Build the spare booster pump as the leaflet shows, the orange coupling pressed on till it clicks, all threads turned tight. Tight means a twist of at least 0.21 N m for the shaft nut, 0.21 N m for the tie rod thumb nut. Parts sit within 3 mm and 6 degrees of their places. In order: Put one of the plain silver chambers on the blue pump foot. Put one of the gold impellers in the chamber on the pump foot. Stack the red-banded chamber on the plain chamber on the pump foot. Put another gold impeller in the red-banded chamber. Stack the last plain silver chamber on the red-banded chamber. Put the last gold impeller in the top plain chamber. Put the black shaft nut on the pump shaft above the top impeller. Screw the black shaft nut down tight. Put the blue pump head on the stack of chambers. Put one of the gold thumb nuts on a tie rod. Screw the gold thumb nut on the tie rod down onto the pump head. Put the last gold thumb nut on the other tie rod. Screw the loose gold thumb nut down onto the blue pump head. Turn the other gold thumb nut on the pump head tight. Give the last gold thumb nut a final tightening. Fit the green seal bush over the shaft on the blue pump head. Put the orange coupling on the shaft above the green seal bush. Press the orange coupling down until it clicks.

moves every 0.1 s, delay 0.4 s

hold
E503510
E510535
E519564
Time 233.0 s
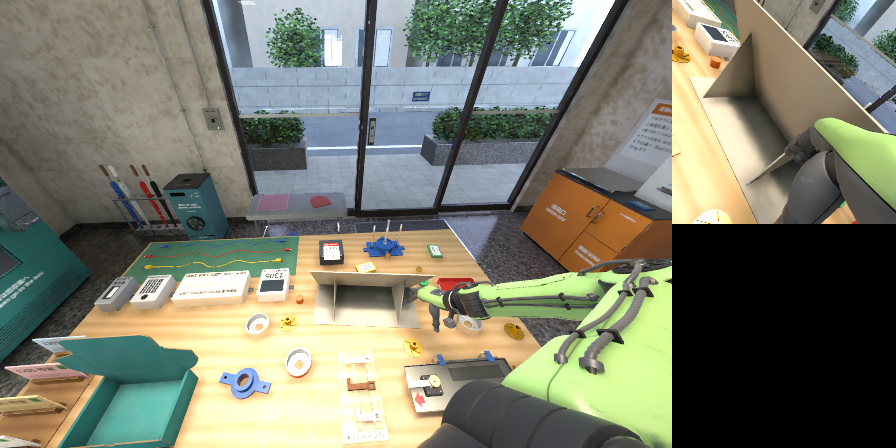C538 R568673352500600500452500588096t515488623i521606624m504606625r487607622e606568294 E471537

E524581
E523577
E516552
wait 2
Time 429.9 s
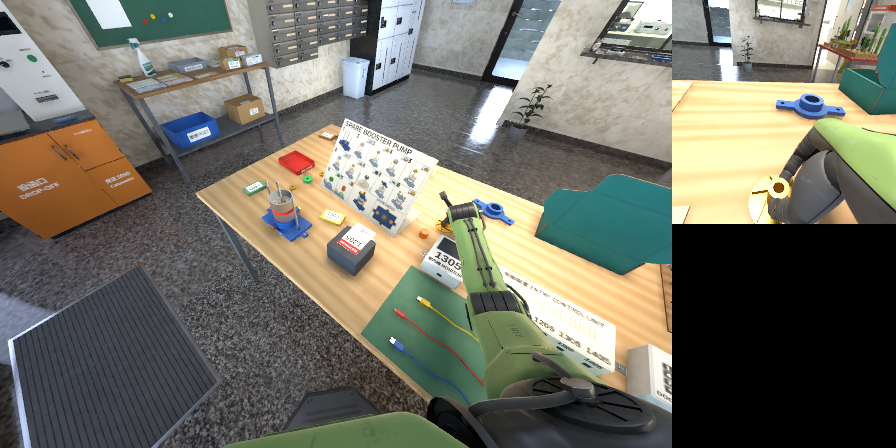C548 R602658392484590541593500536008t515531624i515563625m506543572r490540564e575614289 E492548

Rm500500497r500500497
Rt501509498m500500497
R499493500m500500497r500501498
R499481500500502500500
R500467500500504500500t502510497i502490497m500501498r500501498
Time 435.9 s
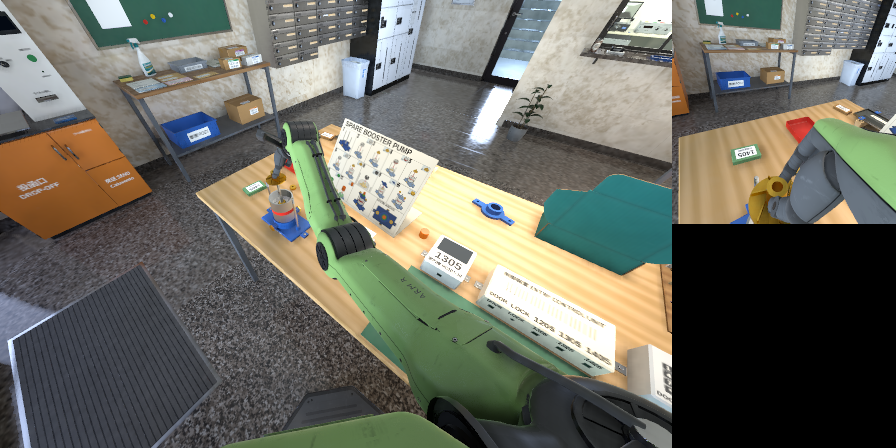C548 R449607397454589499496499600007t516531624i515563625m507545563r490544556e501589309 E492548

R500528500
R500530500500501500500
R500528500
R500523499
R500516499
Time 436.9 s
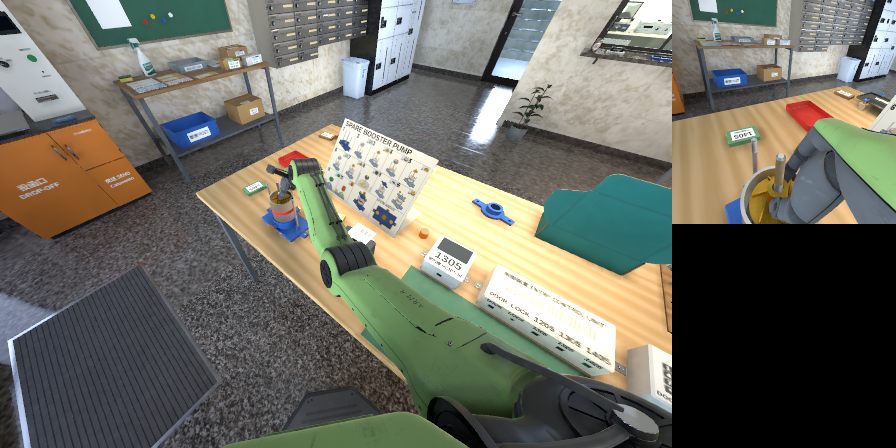C548 R449629397452588500498498600007t514531624i515563625m507545563r490544556e503597305 E492548

R500500500t502510498i502490497
Rt500499500i500499500
Rt500499500i500501500
Rt500498500i500503500
Rt500497500i500504500
Rt500492500i500508500m500500502r500499502
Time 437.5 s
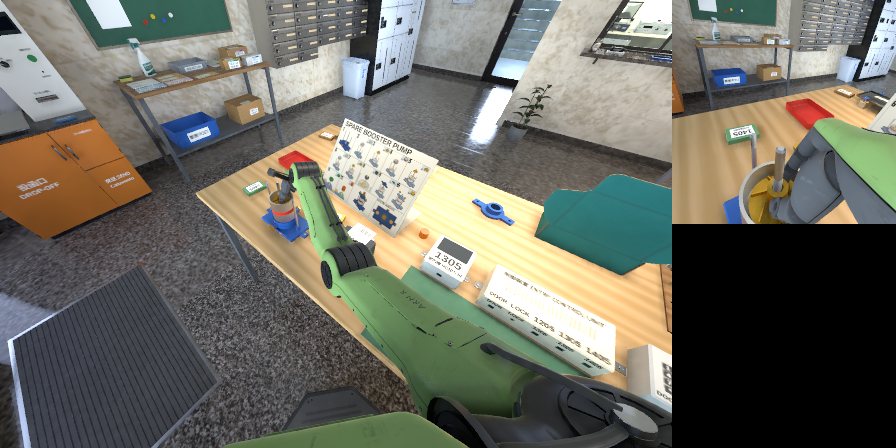C548 R450630397453588501498498600008t515531624i515563625m507545563r490544556e503597305 E492548

Rt500492500m500499506r500499505
Rr500499505
Rm500500506r500499505
Rm500500506r500499505
R500494500r500498504
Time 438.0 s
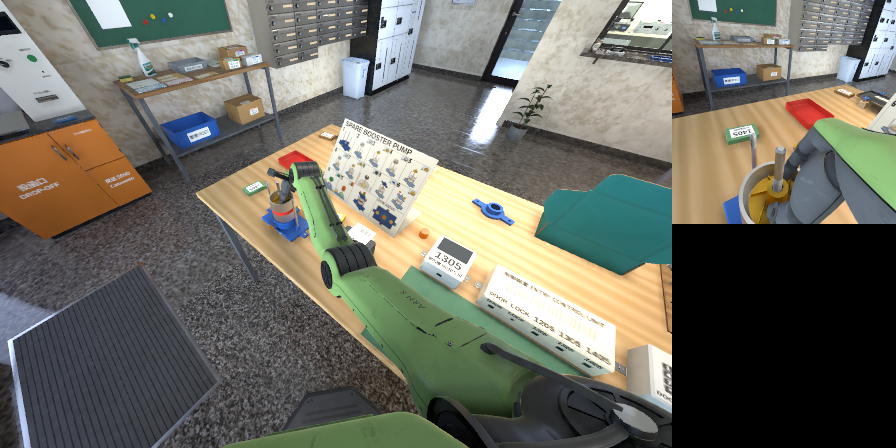C548 R450630397453588501498498600020t514523624i515572625m507544565r490543558e503597305 E492548

R500483500r500499503
R507473498
R519469495500502500500
R531469491500504500500m500500501
R539469487500505500500
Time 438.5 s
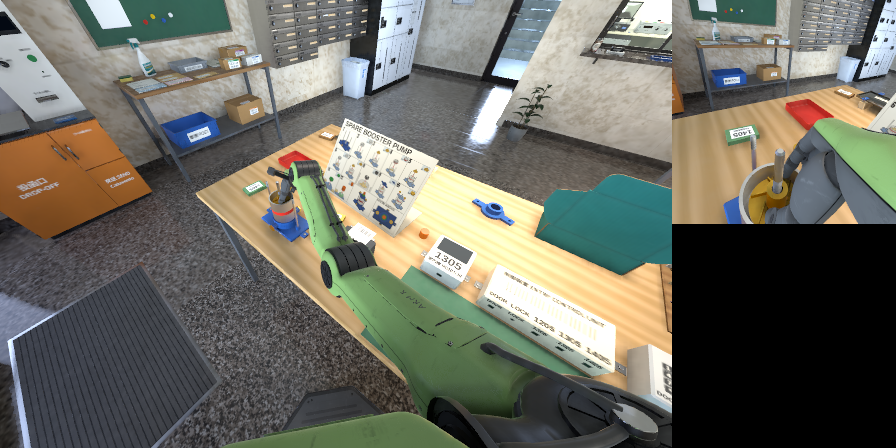C548 R450625397452588501498498600023t514520624i515573625m507544574r490540565e502597305 E492548

R542473481499505499500
R542478475499505499500
R541483469499505499500
R539489464499505499500
R537495460499504499500
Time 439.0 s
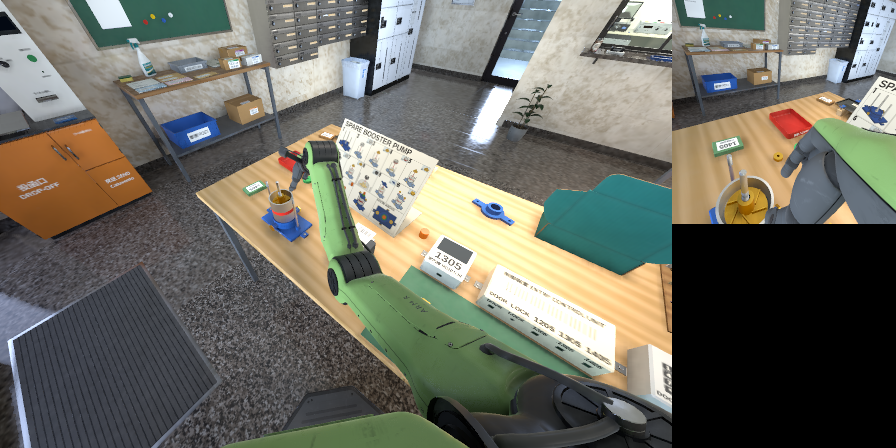C548 R467610392453588504505498600023t514520624i515573625m507543574r490541566e507604303 E492548

R534500457499504499500
R531504455498504499500
R529508454498504499500
R529509455499504498500
R528508456499505498500
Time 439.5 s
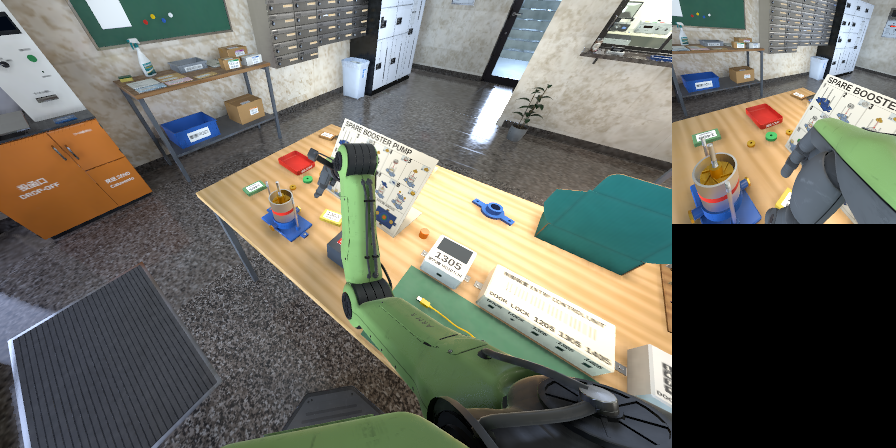C548 R488605372454588508514498599023t514520624i515573625m507543574r490541566e514617294 E492548

R523507461498505499500
R517506471498504499500
R510504483499502499500
R504502493
hold
